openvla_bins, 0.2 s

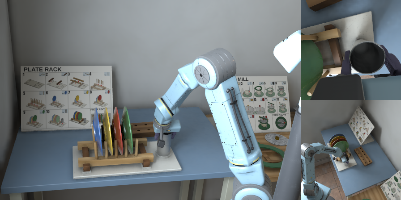R 31 149 1377, -16 65 74, 97 -3 23, 57. Camera 1638, 6 -91 -40

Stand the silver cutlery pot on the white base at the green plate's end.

128 128 128 128 128 128 255
